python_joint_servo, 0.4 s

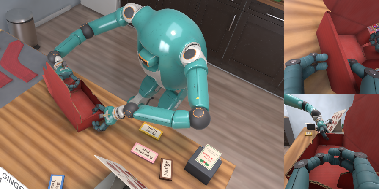R joints 55 51 -27 84 134 -59 1, 552 -93 78, 8 98 -15, 99 -6 12, 0, tips 0 -3 127, 12 1 129, -12 0 128. L joints 82 72 -72 114 -118 26 -30, 553 97 27, 45 -62 -64, -36 -79 50, 24, tips 0 25 130, 12 -16 129, -12 -16 129. Torso joints 391. Base. Camera 1001 817 1128, -50 -48 -72, -77 63 12
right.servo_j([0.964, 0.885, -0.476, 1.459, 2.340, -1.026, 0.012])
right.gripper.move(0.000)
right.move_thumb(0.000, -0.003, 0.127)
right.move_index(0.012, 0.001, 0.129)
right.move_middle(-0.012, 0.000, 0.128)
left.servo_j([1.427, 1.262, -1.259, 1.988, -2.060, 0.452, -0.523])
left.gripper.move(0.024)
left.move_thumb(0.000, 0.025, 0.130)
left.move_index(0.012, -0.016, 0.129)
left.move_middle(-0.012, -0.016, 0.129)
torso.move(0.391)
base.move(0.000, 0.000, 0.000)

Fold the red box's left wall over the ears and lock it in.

right.servo_j([0.959, 0.866, -0.475, 1.428, 2.349, -1.042, -0.009])
right.move_thumb(0.000, 0.003, 0.122)
right.move_index(0.012, -0.004, 0.126)
right.move_middle(-0.012, -0.004, 0.126)
left.servo_j([1.484, 1.273, -1.328, 1.946, -1.810, 0.389, -0.707])
left.gripper.move(0.009)
left.move_thumb(0.000, 0.005, 0.115)
left.move_index(0.012, -0.006, 0.127)
left.move_middle(-0.012, -0.002, 0.122)
